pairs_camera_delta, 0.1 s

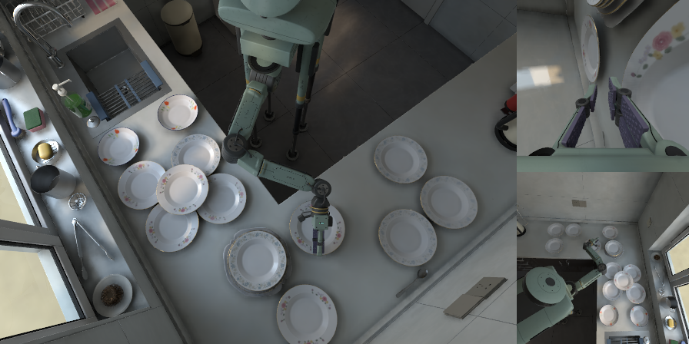R 237 306 1132, -1 100 9, 6 -9 99, 19. Base. Camera 2053, -5 -32 -95

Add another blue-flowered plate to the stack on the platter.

position x=+23 y=-49 z=+11 rotation rx=-1.0 ry=-2.0 rz=-8.8 | base forward=+0 left=+0 turn_left=+0.0
